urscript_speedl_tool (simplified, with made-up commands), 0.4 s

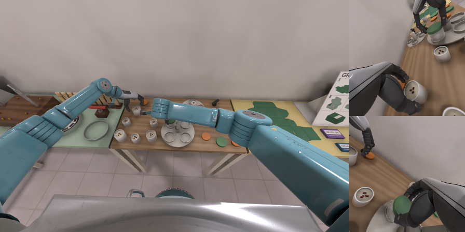R -23 510 370, 2 100 -1, 32 0 95, 50, tips 15 13 125, 23 77 125, 4 78 125. L -236 534 469, 0 100 0, -81 0 -59, 67, tips 15 -6 125, 21 -87 126, 4 -87 125. Base. Head 2 53. Camera 1372, 0 80 60, 100 0 0

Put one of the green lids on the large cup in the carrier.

right: speedl(in_tool([0.000, 0.000, 0.022, 0.00, 0.00, 0.00]), a=5)
right: rq_move(162)
right: set_thumb([0.000, 0.000, 0.000])
right: set_index([0.000, 0.000, 0.000])
right: set_middle([0.000, 0.000, 0.000])
left: speedl(in_tool([0.001, 0.000, 0.033, 0.00, 0.00, 0.00]), a=5)
left: rq_move(77)
left: set_thumb([0.000, 0.000, 0.000])
left: set_index([0.000, 0.000, 0.000])
left: set_middle([0.000, 0.000, 0.000])
set_base([0.000, 0.000, 0.000])
set_head([0.00, 0.00])
